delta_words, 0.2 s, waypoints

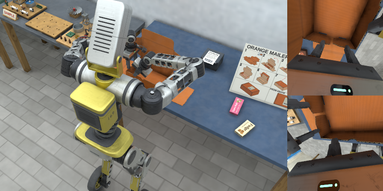R -63 1194 1219, -42 86 29, 72 51 -47, 0. L -88 1202 1324, 0 100 0, -55 -1 -84, 64. Base. Camera 1285, -1 75 66, 100 1 0

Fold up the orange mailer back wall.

R right 30 up 29 near 10 tipnear 1 tipright 1 L right 2 down 10 away 4 tipright 1 close 1 B500500500
